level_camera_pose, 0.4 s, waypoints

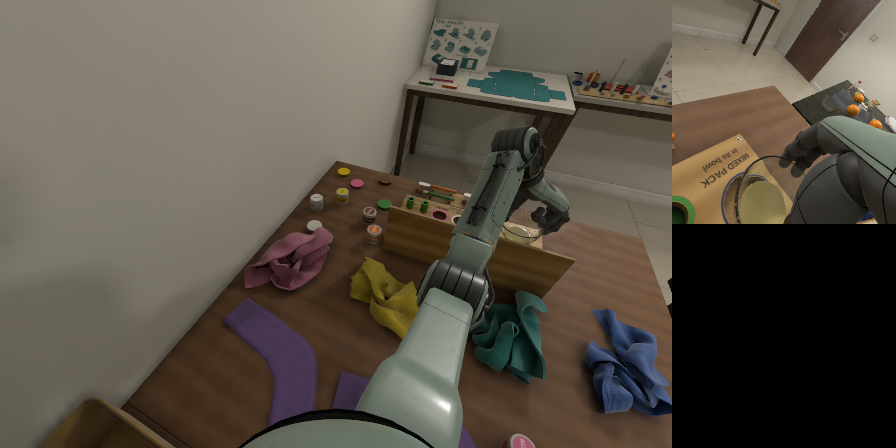R 490 534 551, 0 100 0, 99 0 -11, 96, tips 19 -7 149, 31 109 151, 7 108 150, -13 52 67. Base. Head 0 44. Camera 666, 0 70 72, 100 0 0
R623633388500600500599500489096t500500500i500500500m500500500r500500500 B500500500 E500500

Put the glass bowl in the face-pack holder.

R630639383500600500599500484082t500513502i499494501m500493500
